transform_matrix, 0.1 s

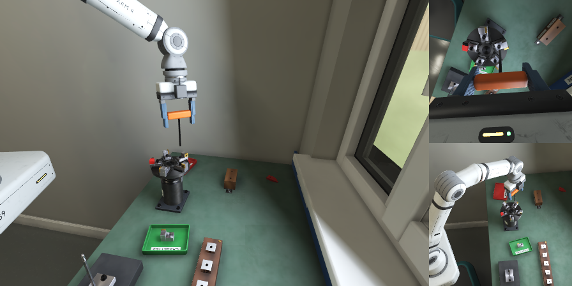R 592 157 291, 3 -10 -99, 93 36 -1, 75. Base. Camera 624 -466 514, 12 89 -43, 99 -12 2
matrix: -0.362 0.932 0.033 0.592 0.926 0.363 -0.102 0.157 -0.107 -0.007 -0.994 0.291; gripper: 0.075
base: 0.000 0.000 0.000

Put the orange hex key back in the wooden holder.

matrix: -0.058 0.998 -0.001 0.605 0.993 0.057 -0.108 0.163 -0.107 -0.007 -0.994 0.288; gripper: 0.066
base: 0.000 0.000 -0.001
